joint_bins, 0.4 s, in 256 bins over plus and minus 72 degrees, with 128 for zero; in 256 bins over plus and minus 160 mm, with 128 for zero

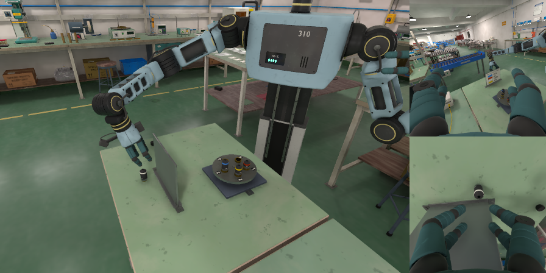R joints 53 47 -55 60 -101 97 -44, 483 -366 113, -28 20 -94, -63 -78 2, 39, tips 18 -28 131, 19 28 131, -19 28 131, -19 -28 131. L joints -1 22 61 135 -57 99 -128, 309 289 476, 49 -87 -7, -87 -47 -16, 112, tips 19 66 131, 19 -66 131, -19 -66 131, -19 66 131. Torso joints 795. Base. Camera 975 134 596, -76 -40 -51, -47 88 2

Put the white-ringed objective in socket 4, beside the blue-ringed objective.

125 128 127 126 128 125 122 90 128 128 128 128 128 128 128 128 128 128 128 128 128 128 128 128 128 128 128 255 128 128 128 128 128 128 128 128 128 128 128 128 128 128 128 128
